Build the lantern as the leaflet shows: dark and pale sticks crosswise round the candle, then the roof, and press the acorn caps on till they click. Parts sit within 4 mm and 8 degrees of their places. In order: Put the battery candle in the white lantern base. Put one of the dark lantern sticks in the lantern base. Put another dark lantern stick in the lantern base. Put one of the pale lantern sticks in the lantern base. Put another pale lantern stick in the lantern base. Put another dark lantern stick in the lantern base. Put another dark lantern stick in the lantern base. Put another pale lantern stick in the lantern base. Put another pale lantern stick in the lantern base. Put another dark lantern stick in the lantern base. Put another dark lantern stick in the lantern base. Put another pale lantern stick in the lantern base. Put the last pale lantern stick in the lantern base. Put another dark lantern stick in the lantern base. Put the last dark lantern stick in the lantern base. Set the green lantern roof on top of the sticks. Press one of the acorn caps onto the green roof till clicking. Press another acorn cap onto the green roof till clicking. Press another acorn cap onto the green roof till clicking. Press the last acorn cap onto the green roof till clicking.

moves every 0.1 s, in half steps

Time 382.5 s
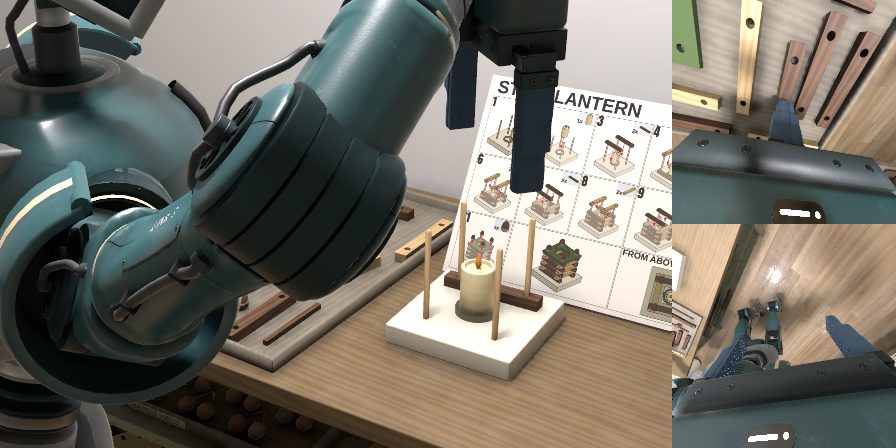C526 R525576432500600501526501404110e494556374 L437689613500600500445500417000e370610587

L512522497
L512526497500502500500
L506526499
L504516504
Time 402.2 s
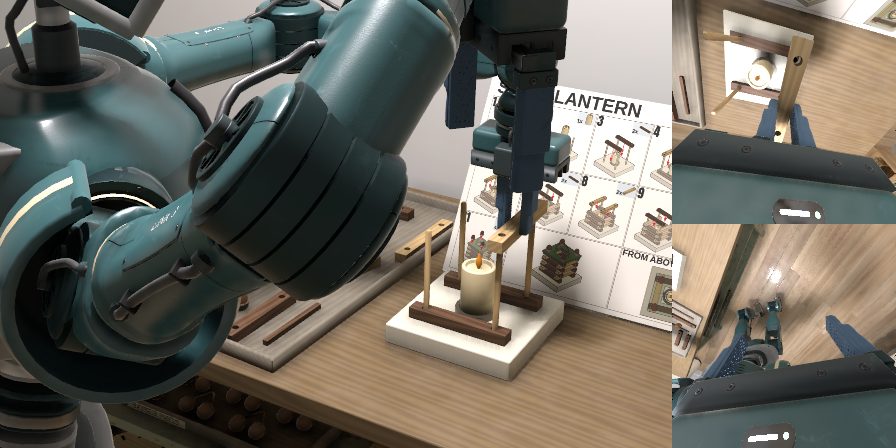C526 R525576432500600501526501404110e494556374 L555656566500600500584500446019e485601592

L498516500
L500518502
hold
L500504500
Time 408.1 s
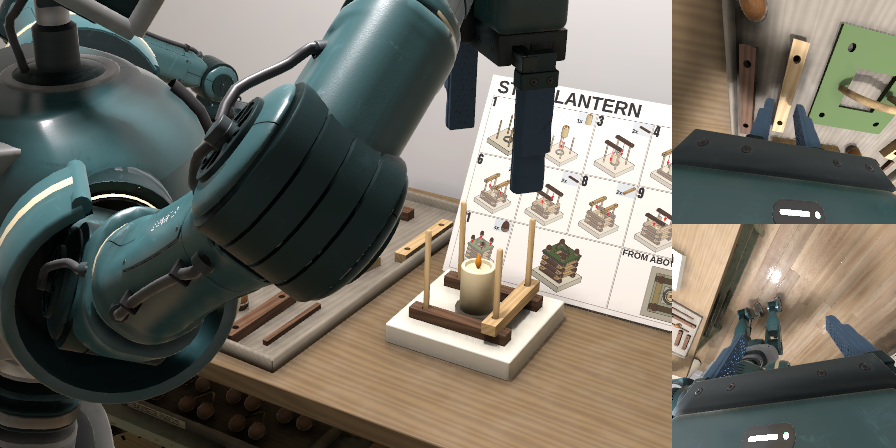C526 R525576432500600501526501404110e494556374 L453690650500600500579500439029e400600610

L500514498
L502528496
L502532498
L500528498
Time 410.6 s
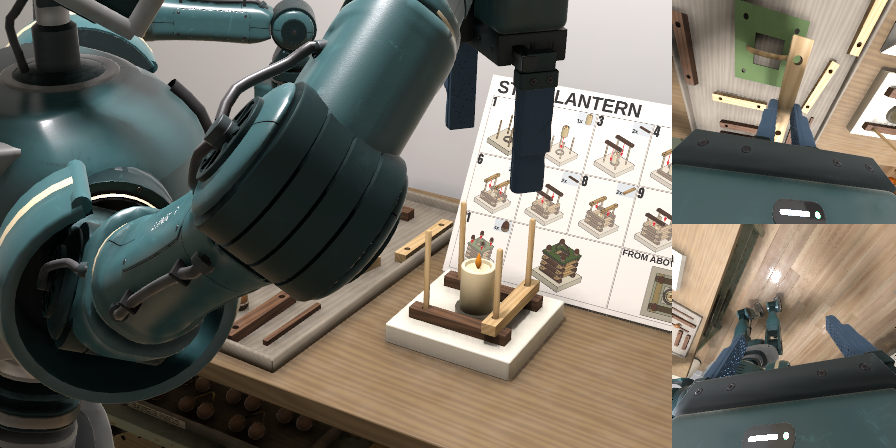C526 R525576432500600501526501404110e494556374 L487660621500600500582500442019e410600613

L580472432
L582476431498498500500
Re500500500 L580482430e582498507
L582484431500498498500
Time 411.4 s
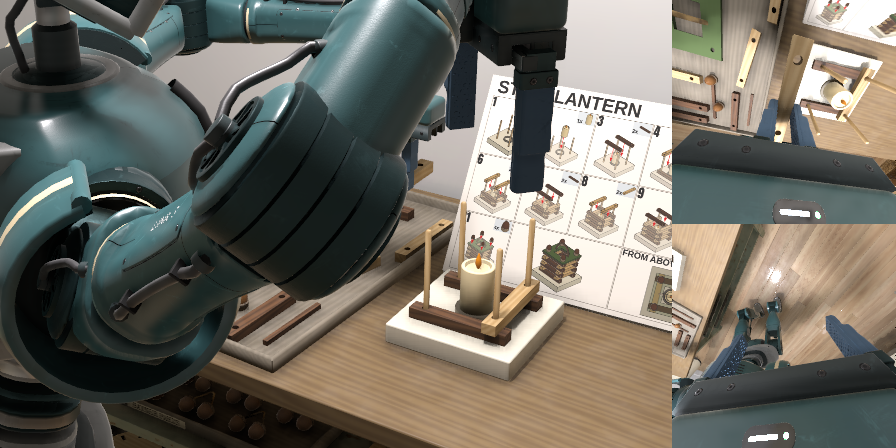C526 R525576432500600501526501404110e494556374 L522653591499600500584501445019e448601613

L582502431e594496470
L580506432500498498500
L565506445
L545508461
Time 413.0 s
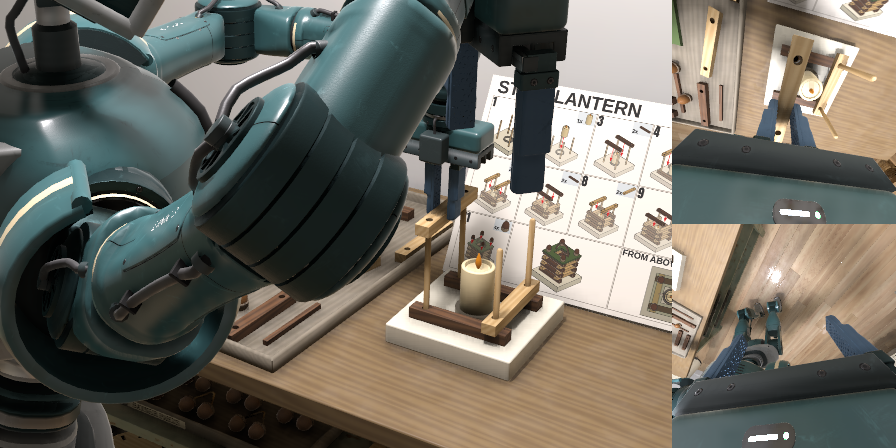C526 R525576432500600501526501404110e494556374 L534658579500600500584500446019e464603607

L500518500
L500512500
L500504500
hold
hold
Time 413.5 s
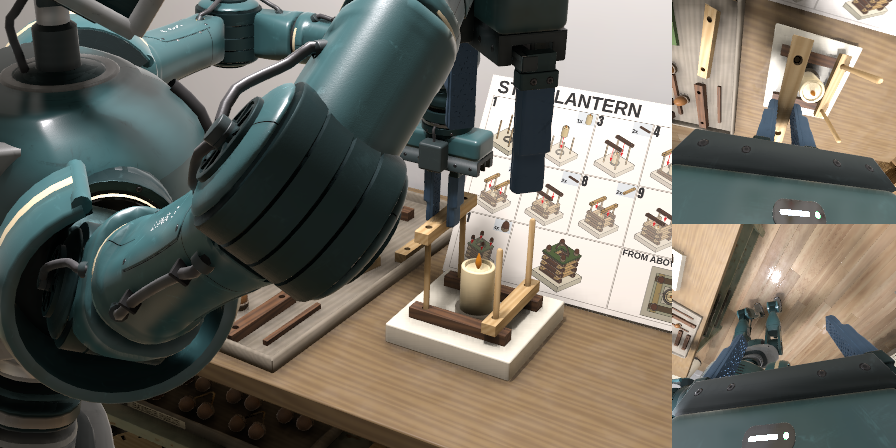C526 R525576432500600501526501404110e494556374 L534660579500600500584500446019e464604607

L500520500
L500542500
L500562500
L500572500e504518496
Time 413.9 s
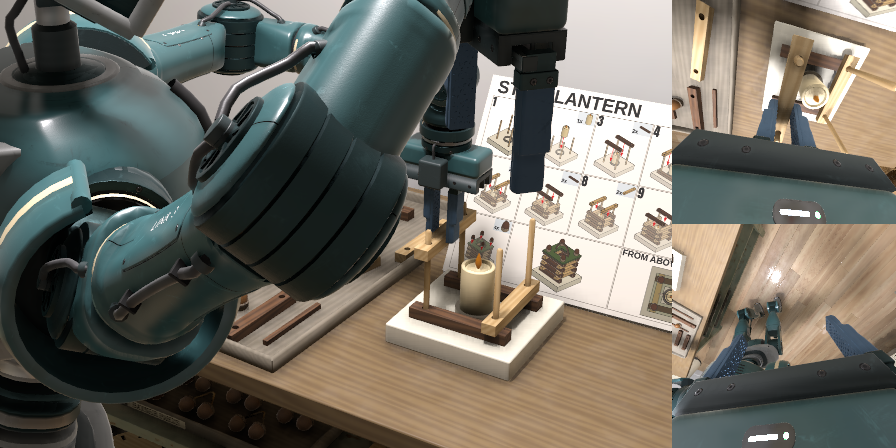C526 R525576432500600501526501404110e494556374 L534668579500600500584500446019e464607607

L498580500
L500574500
L500560500
L500542500
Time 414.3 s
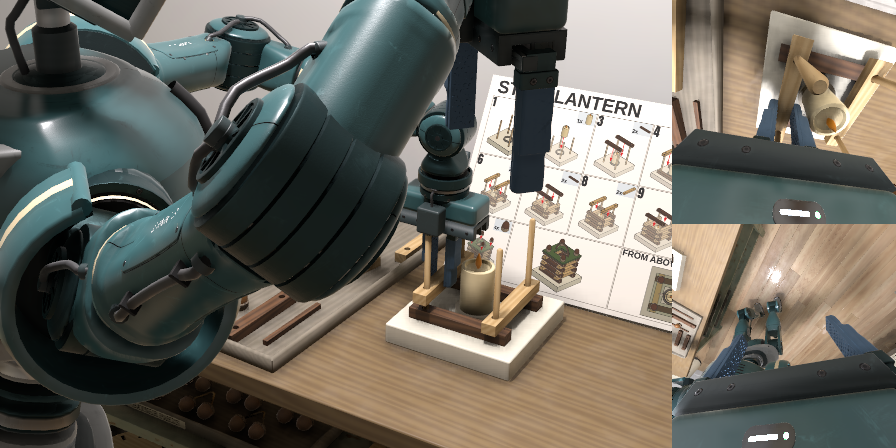C526 R525576432500600501526501404110e494556374 L534683579500600500584500446019e466612606

L500522500
hold
hold
hold
L500504500500500500515
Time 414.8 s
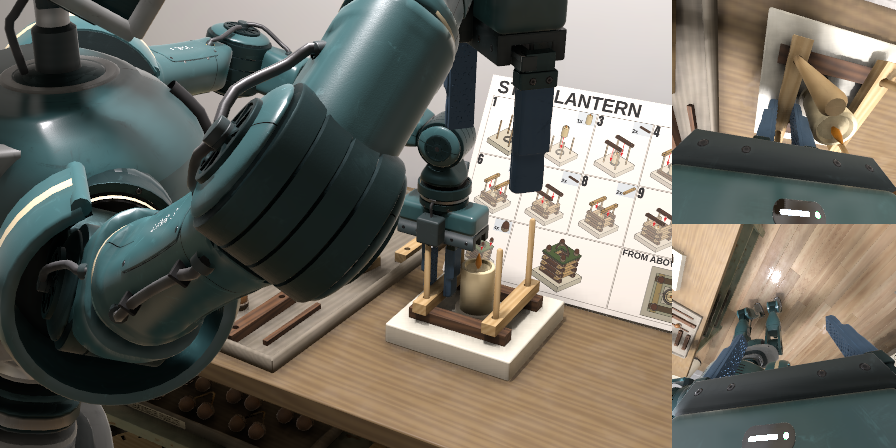C526 R525576432500600501526501404110e494556374 L534686579500600500584500446019e466613605

L500504500500500500505
hold
hold
L498484500
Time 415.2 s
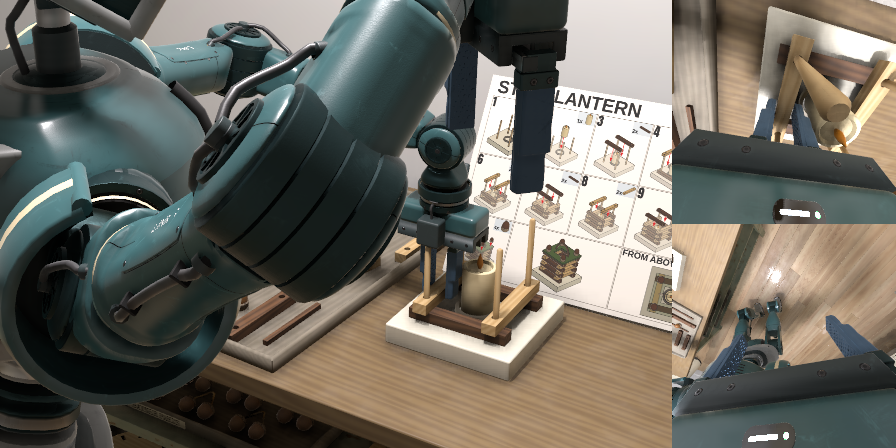C526 R525576432500600501526501404110e494556374 L534687579500600500584500446024e466613605

L500456500
L502432500
L500416500
L500410500
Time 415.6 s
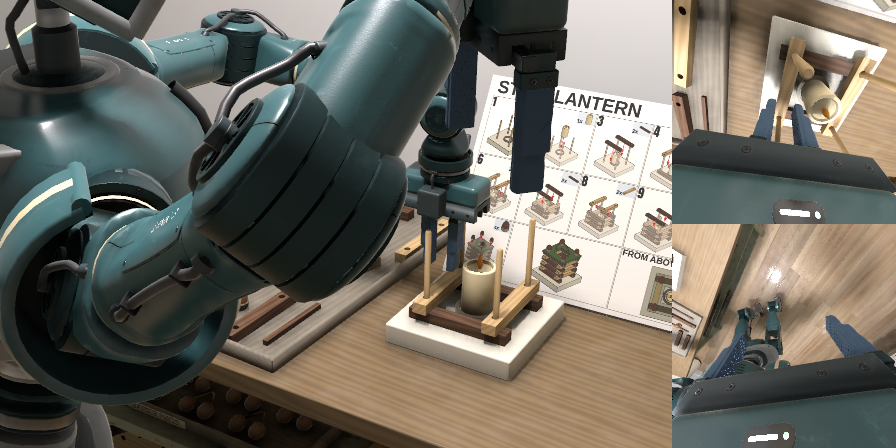C526 R525576432500600501526501404110e494556374 L534674579500600500584500446024e464609607

L500408500e495460506
L485420512500500502476
L456438537
L429468556
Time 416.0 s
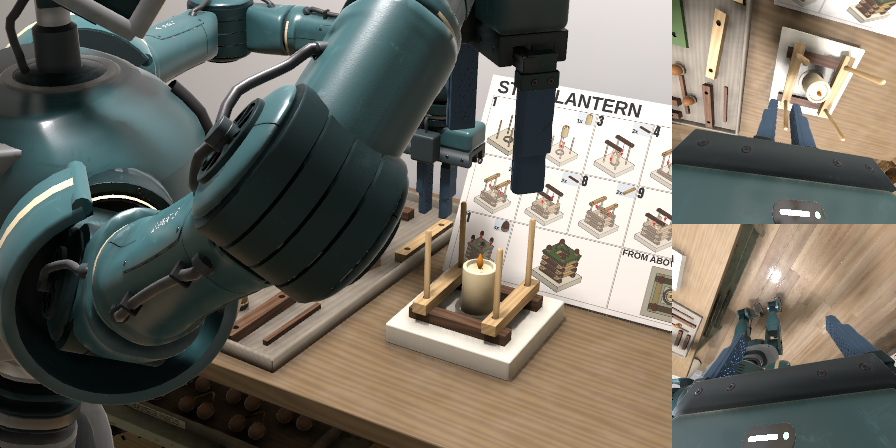C526 R525576432500600501526501404110e494556374 L530657582500600500584500446014e459602610

L416494565
L414514567
L414522571500502500500
L414528569
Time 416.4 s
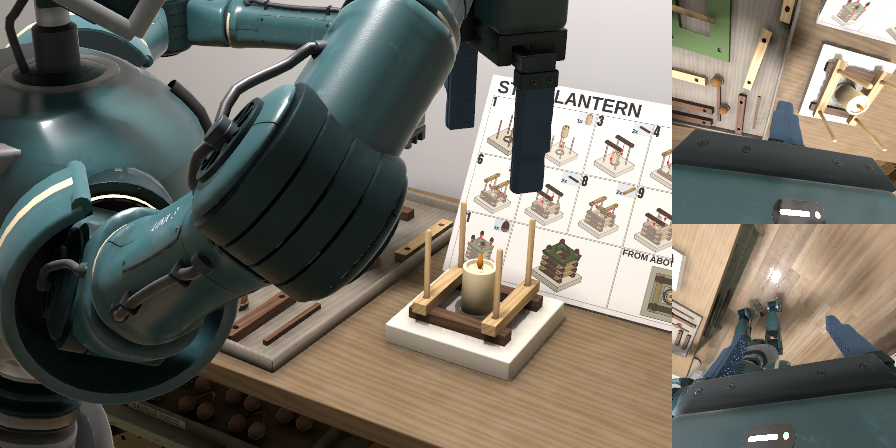C526 R525576432500600501526501404110e494556374 L512658597500600500584500445000e438602615

L414532567
L414534565500502502500
L414536567
L416538567
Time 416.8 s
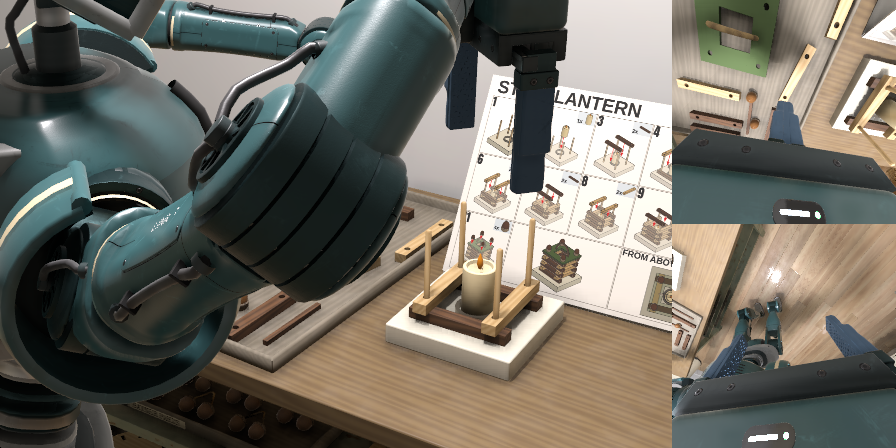C526 R525576432500600501526501404110e494556374 L495664610500600500583500444000e418602615

L416538567
L416538565500502500500
L416540565
L416540565e448492482
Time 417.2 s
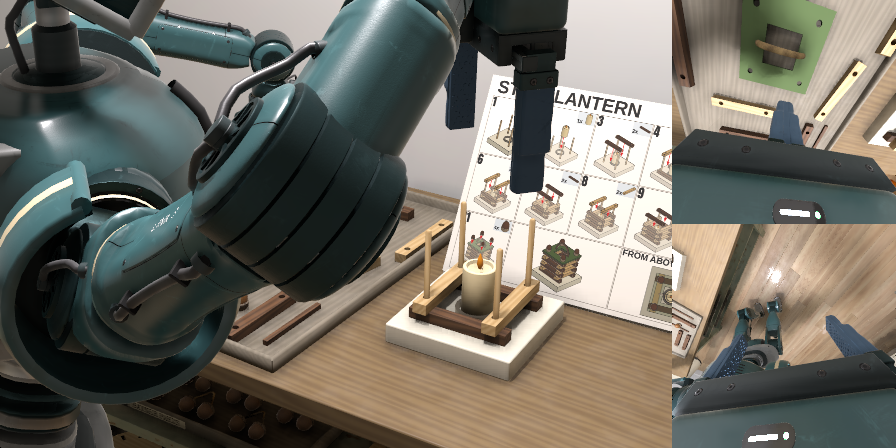C526 R525576432500600501526501404110e494556374 L475674626500600500583500444000e404599611

L416540565e455498485
L418538565500502500500
L418538565
L414538565
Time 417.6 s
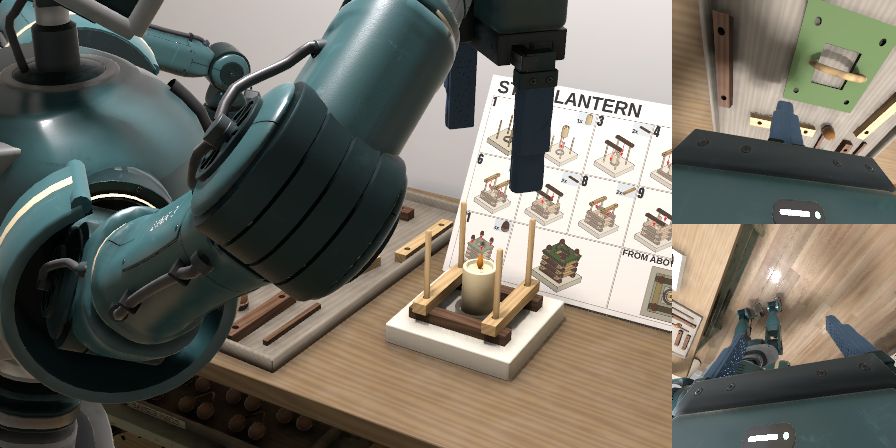C526 R525576432500600501526501404110e494556374 L457682640500600500582499443000e396598608

L416534565
L425528558500502500500
L440520548
L462512530
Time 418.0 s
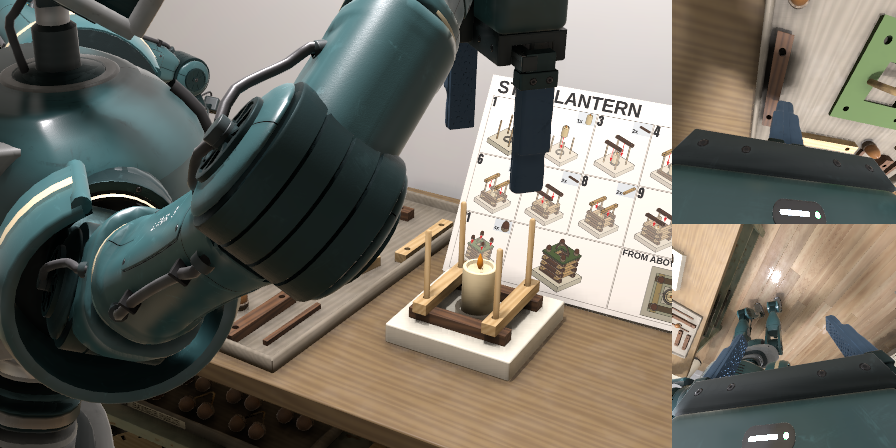C526 R525576432500600501526501404110e494556374 L441689653500600499582499442000e394597607

L482504514
hold
hold
L502500498
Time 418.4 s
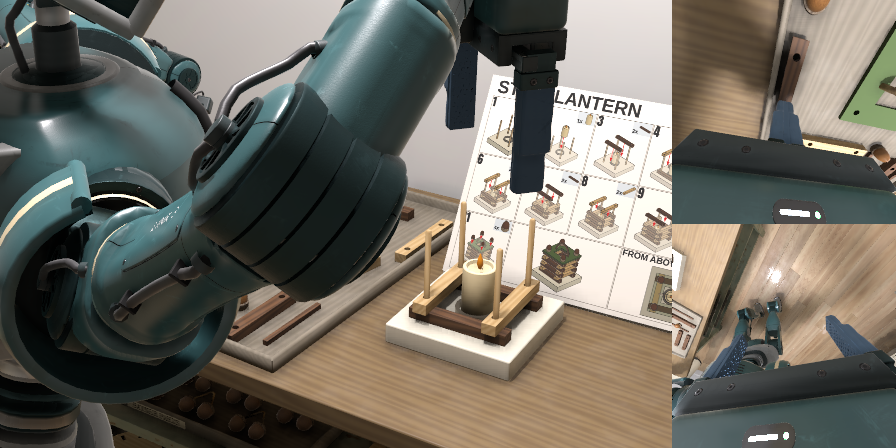C526 R525576432500600501526501404110e494556374 L439689654500600500582500442000e394597607

L504504500
L509510505
L513514508
L513516508500502500500
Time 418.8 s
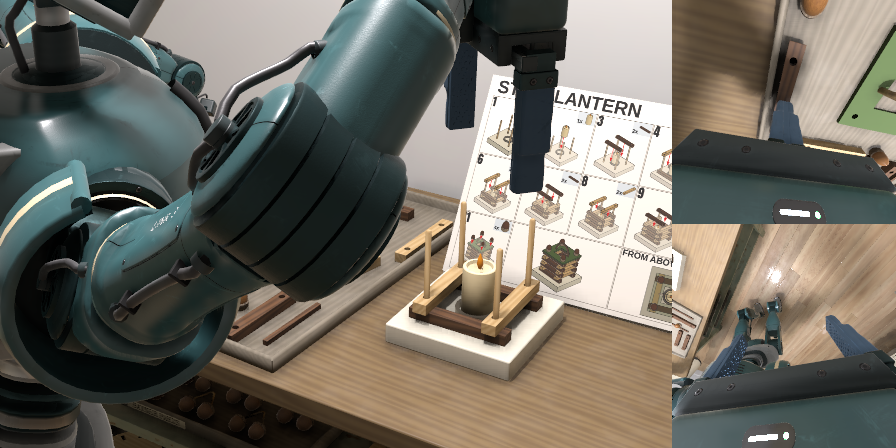C526 R525576432500600501526501404110e494556374 L441691655500600500582500442000e396598608

L508518505
L502520502
L504516498
L506508497
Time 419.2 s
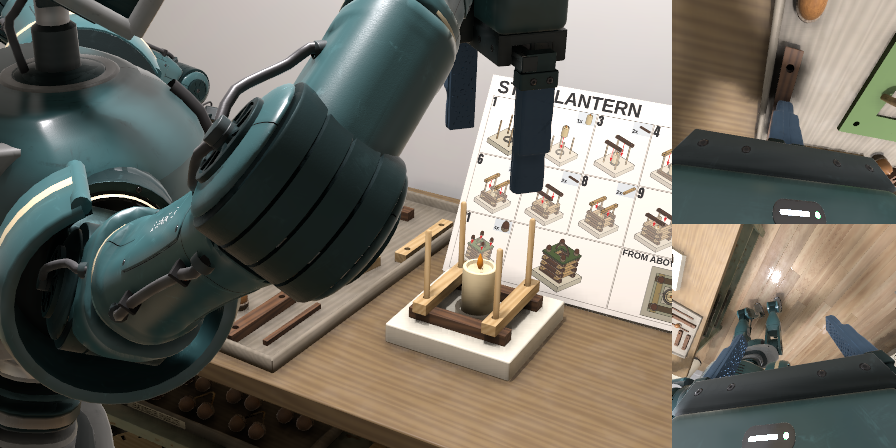C526 R525576432500600501526501404110e494556374 L442694656500600500581500442000e399599609

L509508493
L511508491
L511508491
L511508491
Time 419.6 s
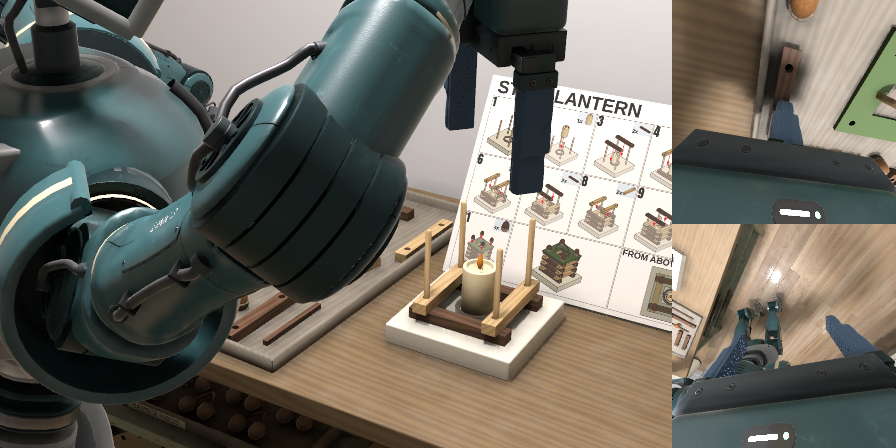C526 R525576432500600501526501404110e494556374 L444694655500600500581500442000e399599609

L509500493500500500529
L505488494
L494478495
L485476492
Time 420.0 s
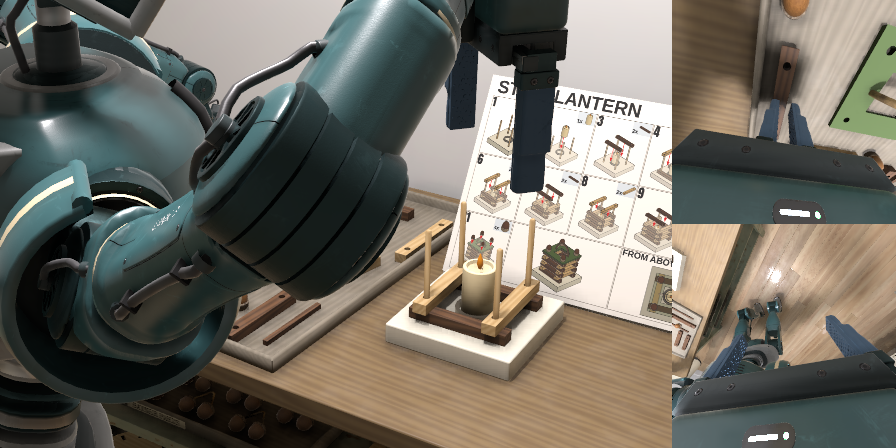C526 R525576432500600501526501404110e494556374 L444692653500600500581500442019e397598609

L487482492
L492492497
hold
hold
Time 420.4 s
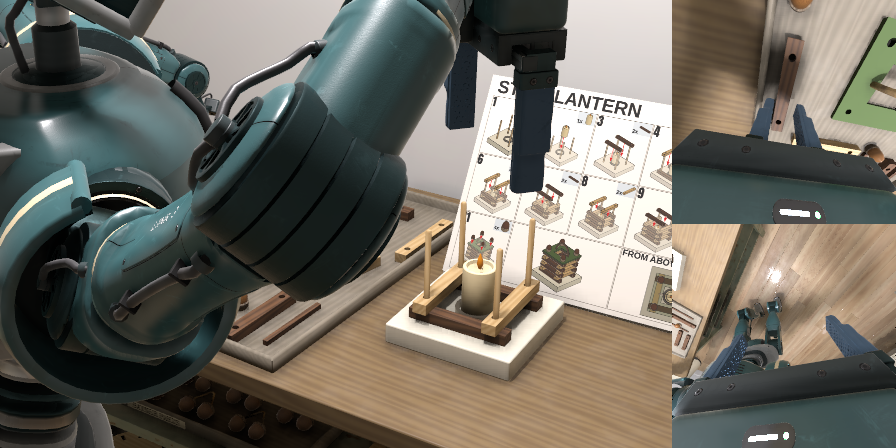C526 R525576432500600501526501404110e494556374 L442689652500600500581500442029e395597607

hold
hold
L500516500500496500500
L498530502500494500500
L498534502500494500500
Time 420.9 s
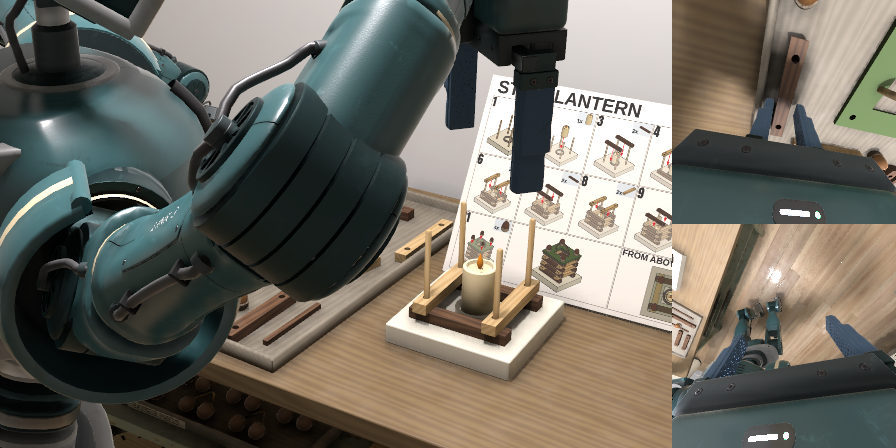C526 R525576432500600501526501404110e494556374 L442694653500600500583500444029e396598608

L500528500
L500514500500500500500
hold
hold
L500500500500500500471
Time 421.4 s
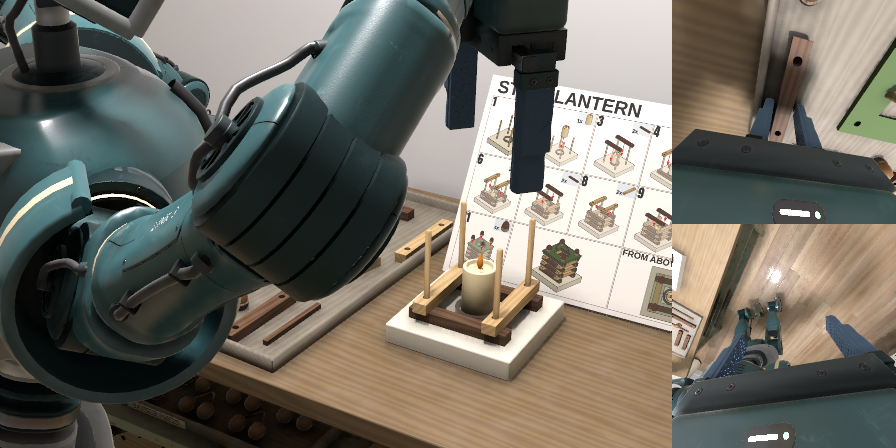C526 R525576432500600501526501404110e494556374 L442696653500600500583500445029e398598609

hold
hold
hold
hold
hold
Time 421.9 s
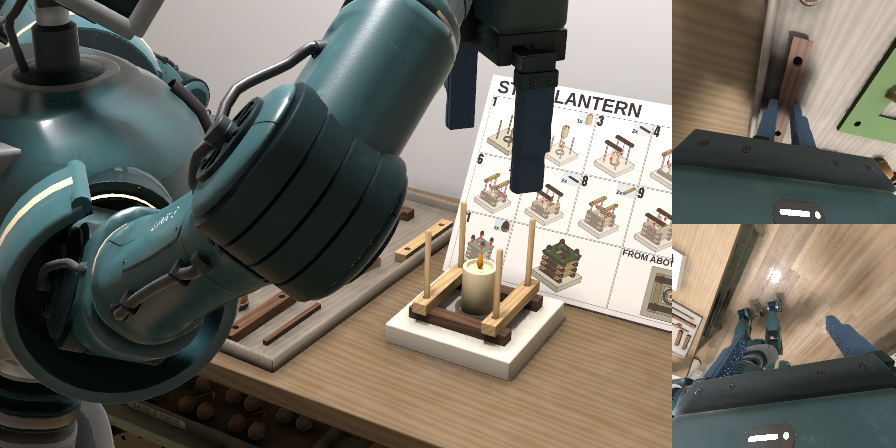C526 R525576432500600501526501404110e494556374 L442696653500600500583500445019e398598609

L506476499500502500500e486506496
L519452496500506500500
L546440489500518500500
L571440478500530500500
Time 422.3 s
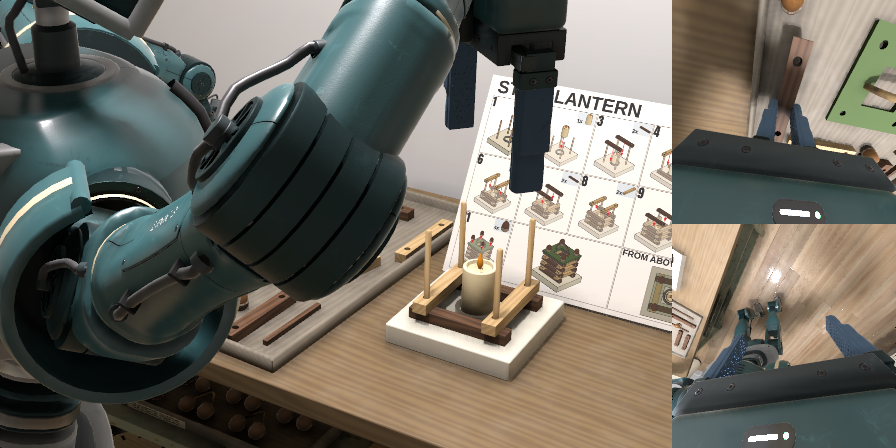C526 R525576432500600501526501404110e494556374 L446688651500600500580500440019e396599608

L586442467500536500500
L585446459498536502500
L584450453498534500500
L584452449500534500500
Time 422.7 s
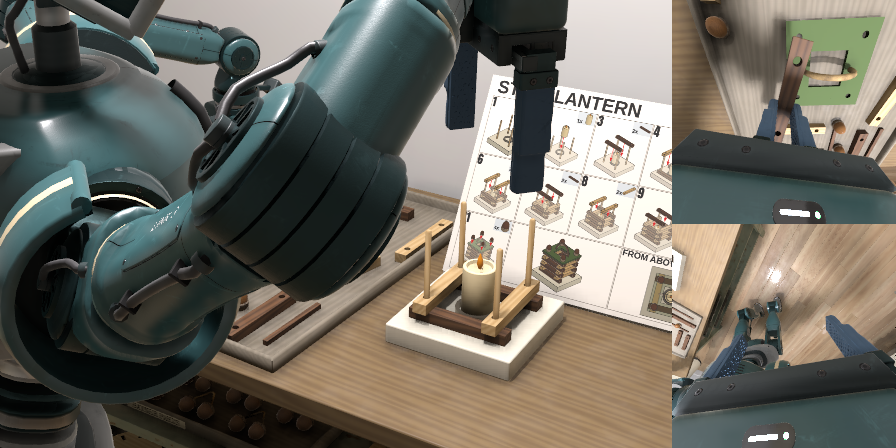C526 R525576432500600501526501404110e494556374 L465676643500600500561500421019e401599610

L582454447500536500500
L583456443498536500500
L583458443498536500500
L583460441500536500500
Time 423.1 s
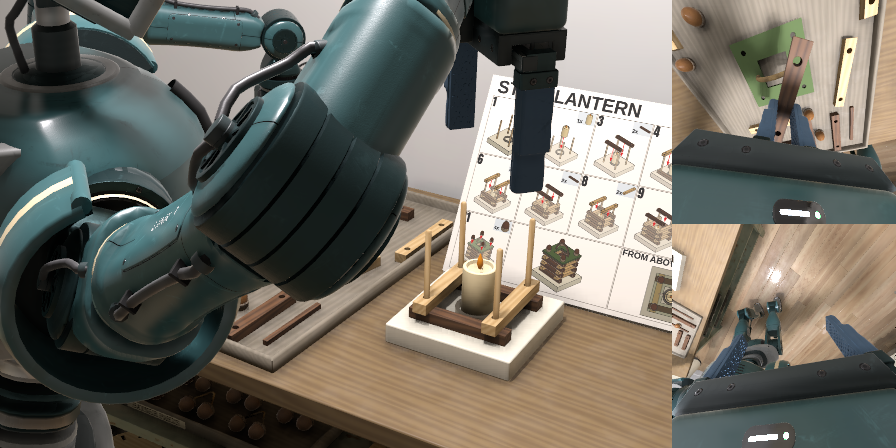C526 R525576432500600501526501404110e494556374 L480667632500600500541500409019e410600613

L583464439500536500500
L583466439500534500500
L584466437498534500500
L584468437498536500500e580496505
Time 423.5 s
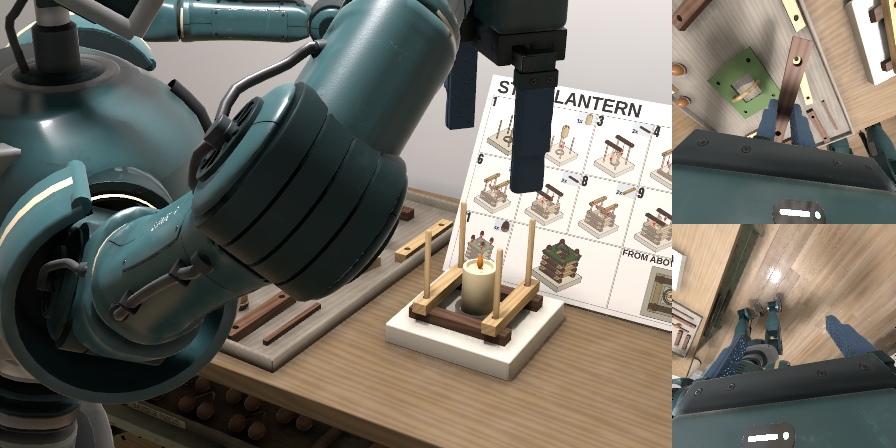C526 R525576432500600501526501404110e494556374 L500658618500600500512500401019e425602615

L584472437500536500500e582494501
L584476435500534498500e585494495
L582482435500534500500e586496489
L586482435500536500500
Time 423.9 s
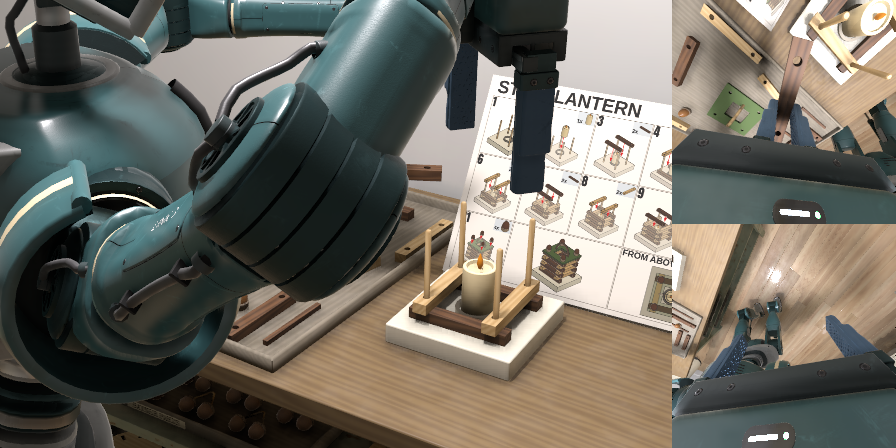C526 R525576432500600501526501404110e494556374 L518653604500600500486500401019e444600614

L586490433500536500500
L586496433500534498500
L584504435498534498500
L581510439498534498500
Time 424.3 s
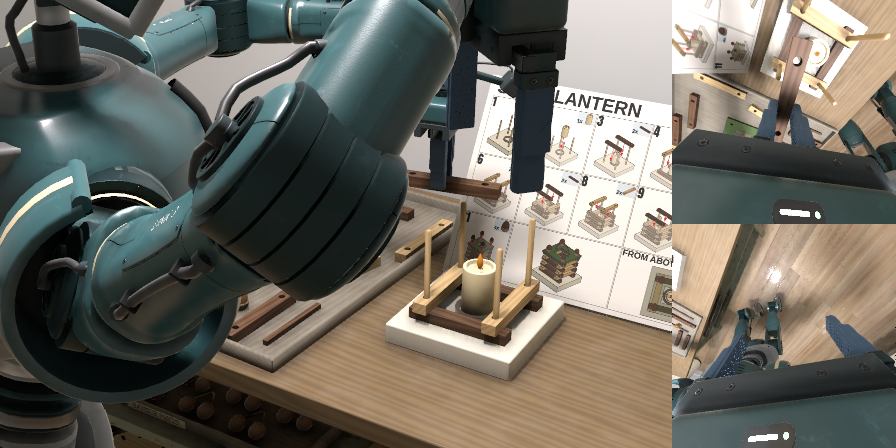C526 R525576432500600501526501404110e494556374 L536652589500600500461500408019e463601608

L568516451500528500500
L548518465500520500500
L526512483500512498500
Le506494497
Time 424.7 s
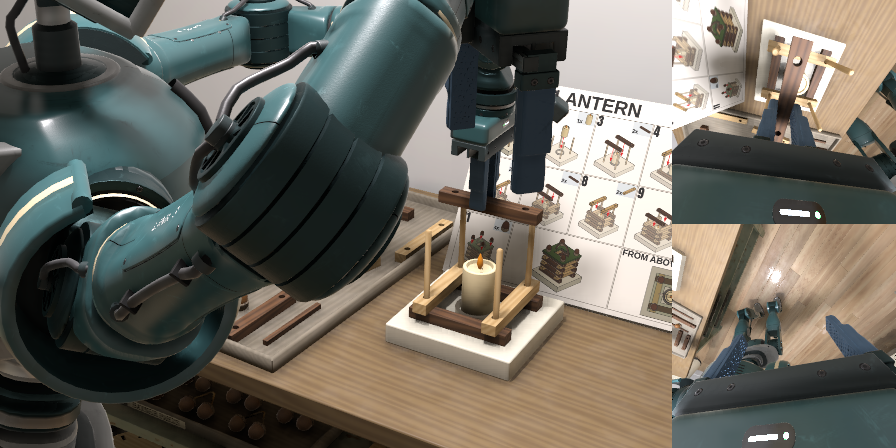C526 R525576432500600501526501404110e494556374 L547655581500600500446500416019e475602601

L500500500
hold
hold
hold
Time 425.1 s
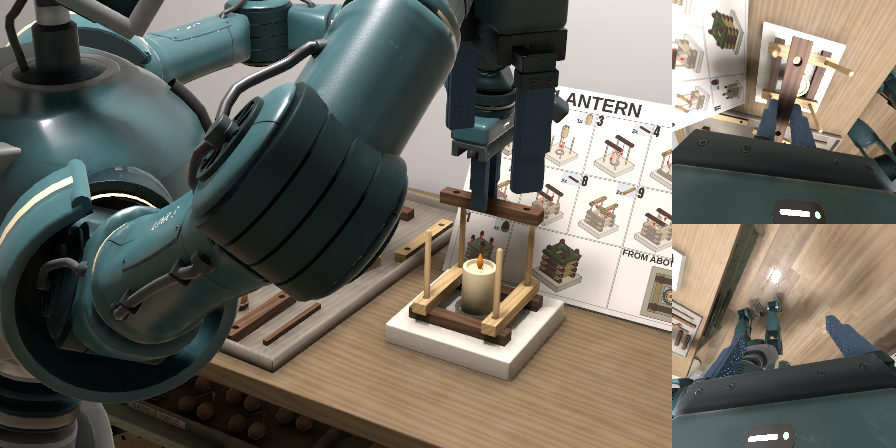C526 R525576432500600501526501404110e494556374 L547655581500600500446500416019e474601601

L508502517
L517504530
L515506526
L508508515
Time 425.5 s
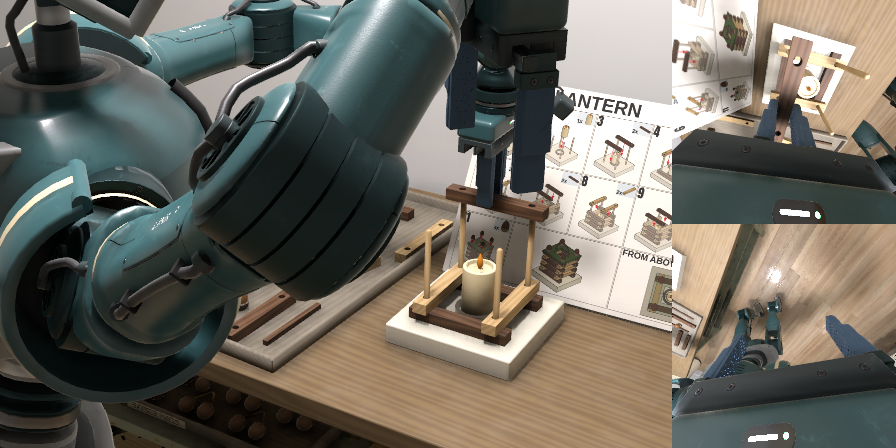C526 R525576432500600501526501404110e494556374 L550656586500600500446500416019e476602600

L505508509
L502512504
L502516500
L500518500
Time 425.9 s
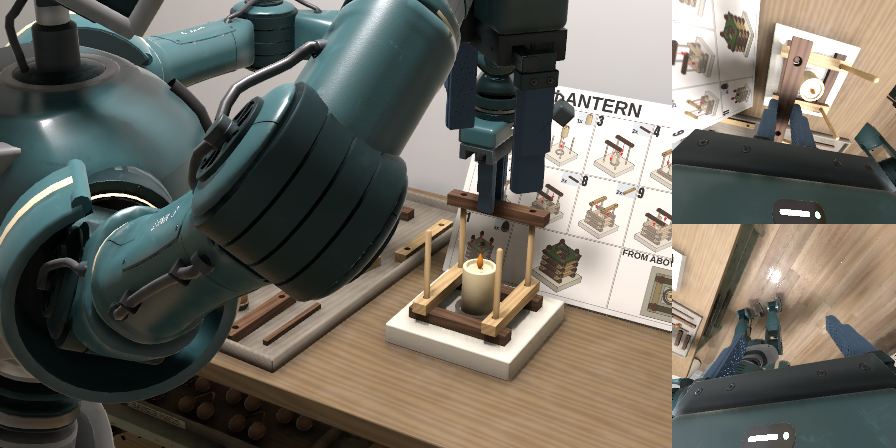C526 R525576432500600501526501404110e494556374 L551659587500600500446500416019e476603600

hold
L500504500
hold
hold
L500526500
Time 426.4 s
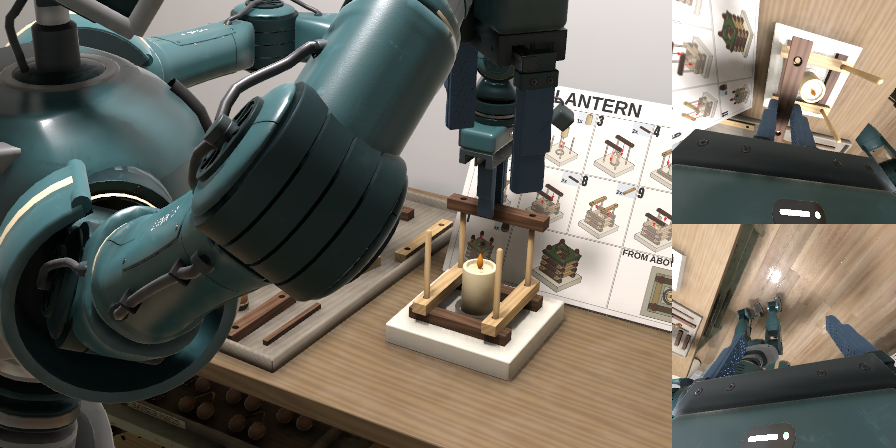C526 R525576432500600501526501404110e494556374 L551660587501600500446500416019e476604600

L498554500
L498578500
L500584500
L500576500e507526491
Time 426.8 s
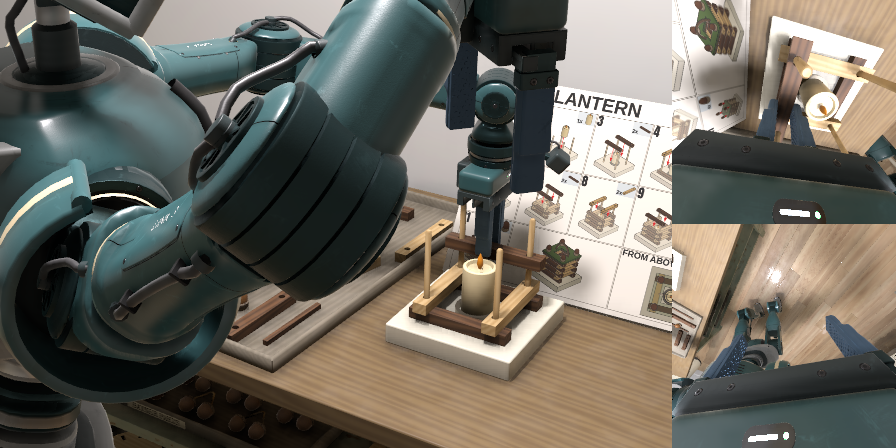C526 R525576432500600501526501404110e494556374 L550677587500600500446500416019e477610599

L500556502
L498528500
L498510500
hold
L498504500500500502500
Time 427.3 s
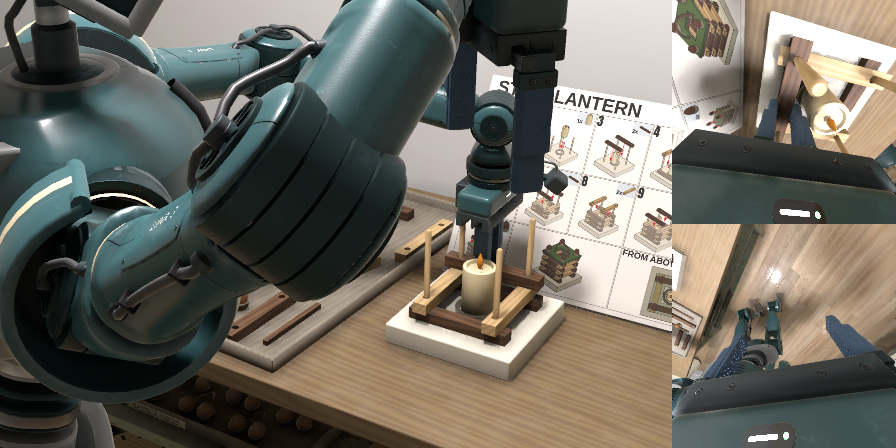C526 R525576432500600501526501404110e494556374 L551682587501600500446500416019e477613598

hold
L498504500500500502514
L498504500500500502505
hold
hold
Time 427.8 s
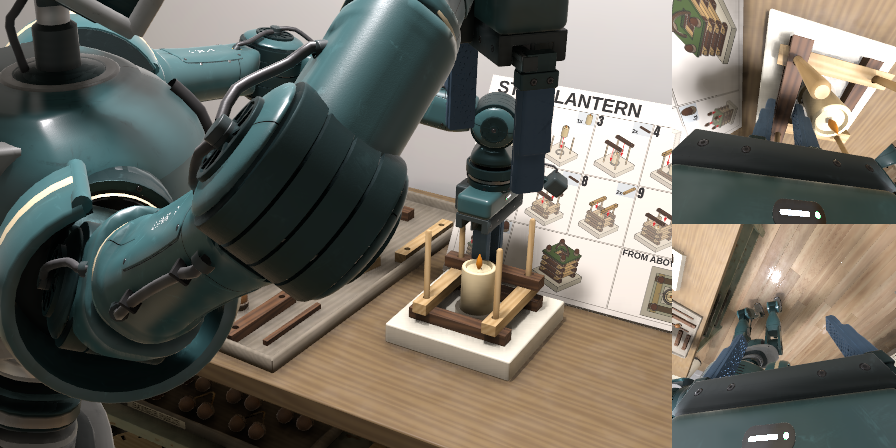C526 R525576432500600501526501404110e494556374 L550683587500600500446500416024e477613598

L500494500
L502470500
L502444502
L500422500
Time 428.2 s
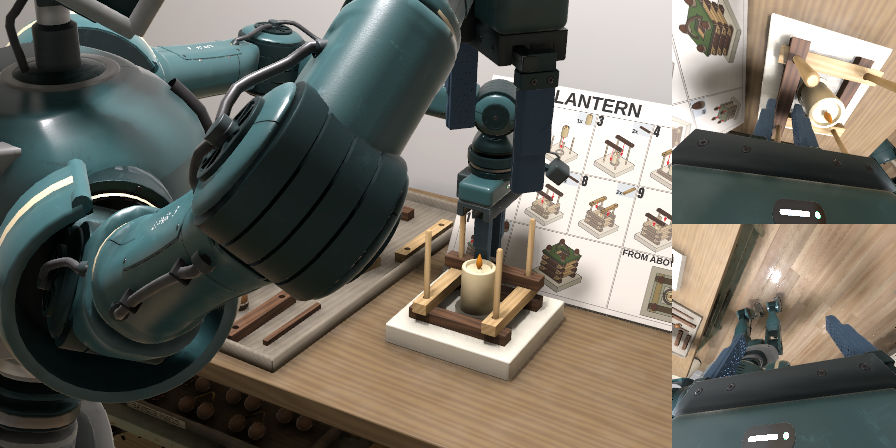C526 R525576432500600501526501404110e494556374 L551678587500600500446500416024e477610598

L498414500500500500505
L490414503
L475420503
L441450507e448472536
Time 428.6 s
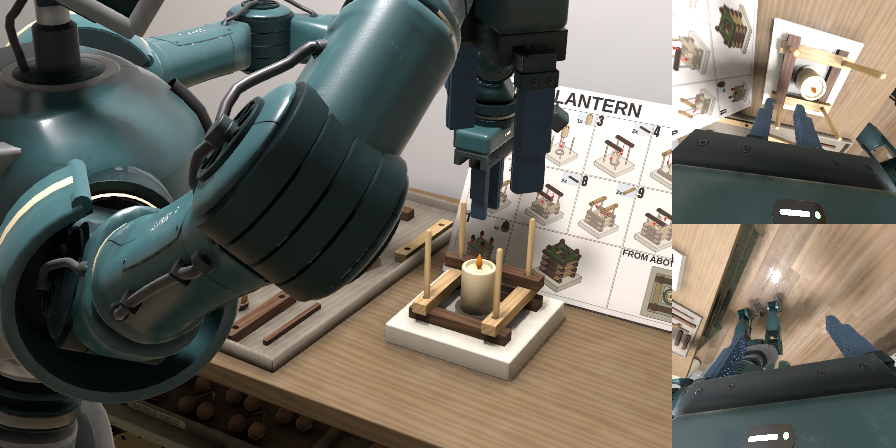C526 R525576432500600501526501404110e494556374 L548659587500600500446500416029e474604602

L408480514
L392506516
L390520514500502502500
L390530514
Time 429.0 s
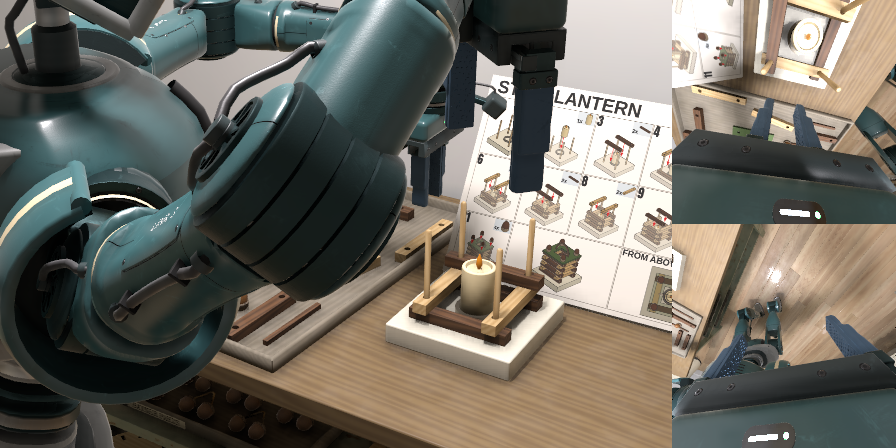C526 R525576432500600501526501404110e494556374 L527658590500600501446501416029e454602611

L392534514498502502500
L394538514
L396540514500502500500
L394540514
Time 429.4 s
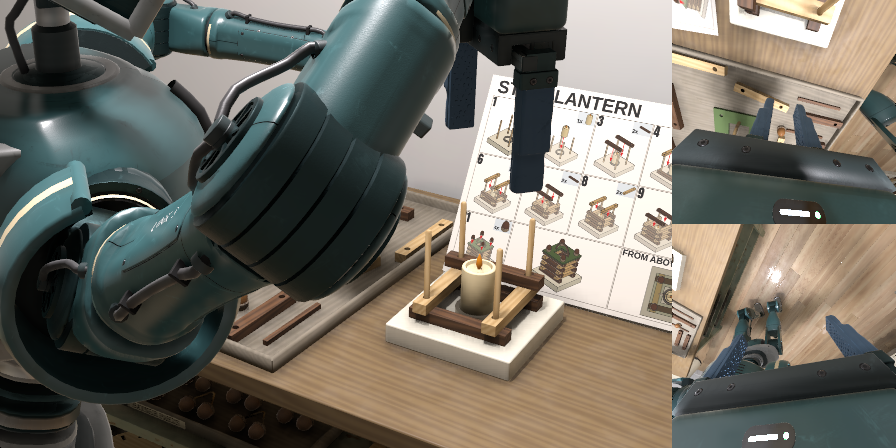C526 R525576432500600501526501404110e494556374 L504665593500600500445500417029e432603615

L394540514
L396540513498502502500
L398542513
L398542513
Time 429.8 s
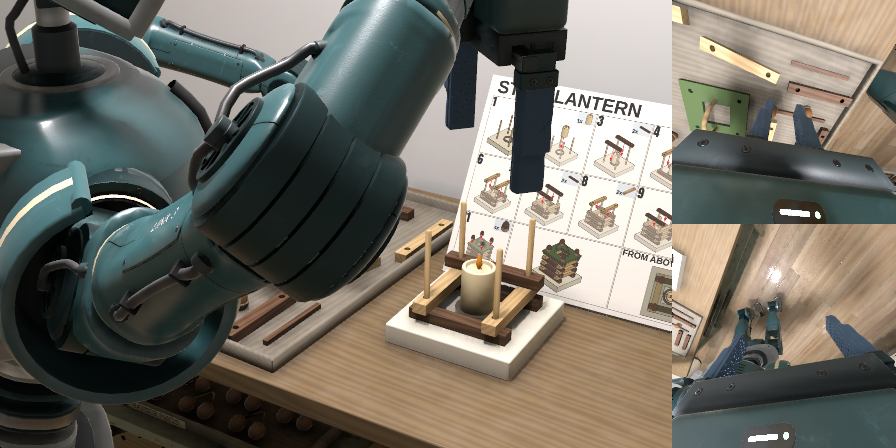C526 R525576432500600501526501404110e494556374 L481674596500600500444500417029e410601613

L398542515500502500500e413478470
L396540514e414480462
L396538513
L396536513
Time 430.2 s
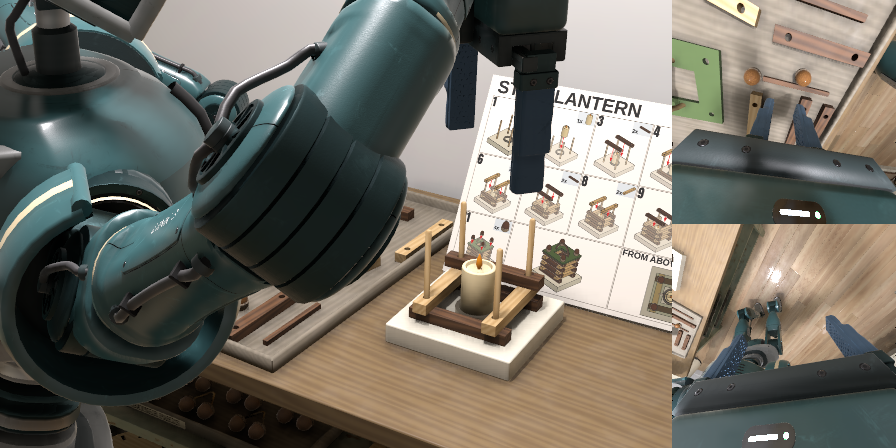C526 R525576432500600501526501404110e494556374 L459683599501600500443500418029e391596605

L398534513500502502500
L414526513e452474462
L439518509e461488469
L467508504e482490484
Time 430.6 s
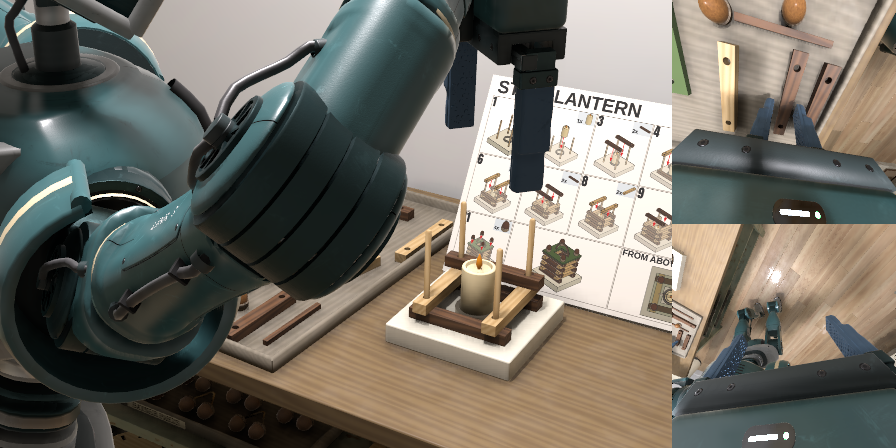C526 R525576432500600501526501404110e494556374 L441689602500600500442500418029e380590597

L490502501e494494495
hold
hold
L498516502
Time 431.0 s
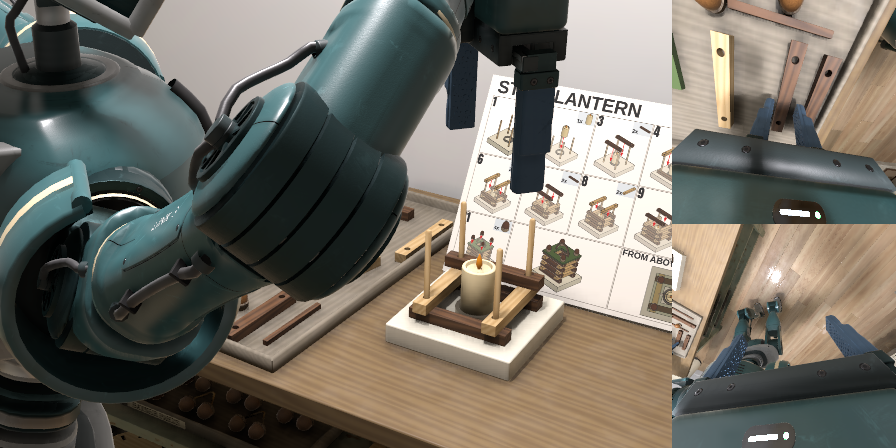C526 R525576432500600501526501404110e494556374 L440689602500600500442500418029e380589597

L496532502500502500500
L498534502
L498528500
L498516500
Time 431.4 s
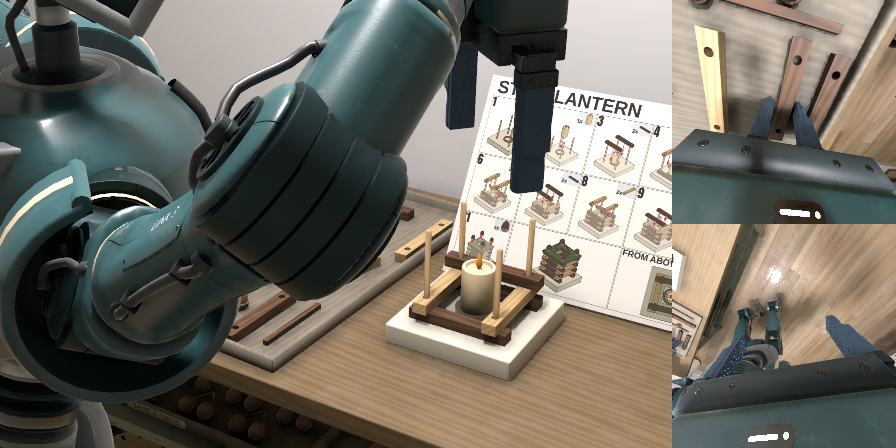C526 R525576432500600501526501404110e494556374 L439695602500600500442500419029e383591599

L500506500
hold
L500500500500500500471
hold
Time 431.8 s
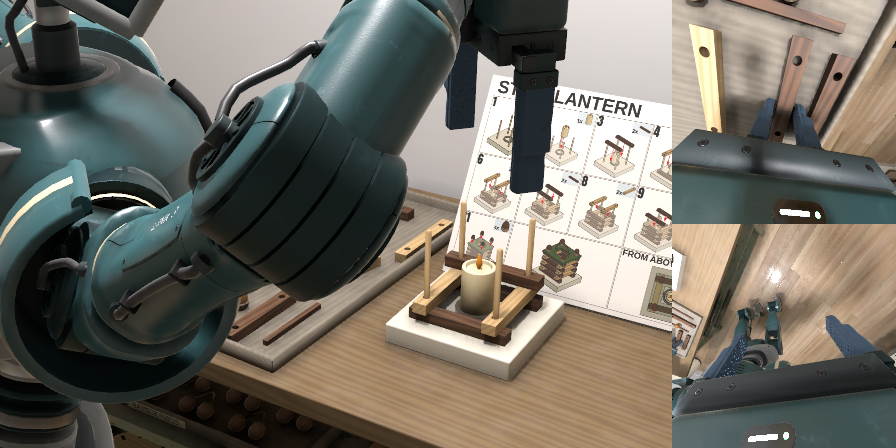C526 R525576432500600501526501404110e494556374 L439697602500600500442500419024e383591600

hold
hold
hold
hold
L506474499
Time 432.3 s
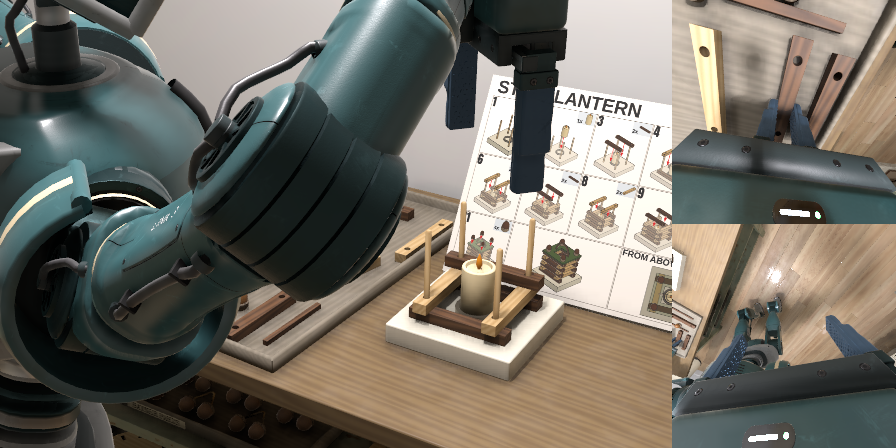C526 R525576432500600501526501404110e494556374 L439697602500600500442500419019e383591600

L515446494e474494479
L536428484500498500500
L559426474
L576428468500498500500
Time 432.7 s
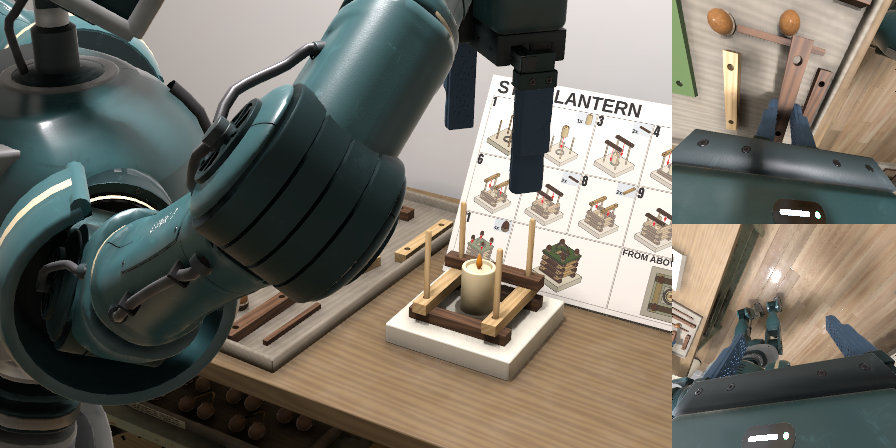C526 R525576432500600501526501404110e494556374 L444685600500600500442500418019e381590598

L584434465
L585442463500498500500
L589446460
L591450460
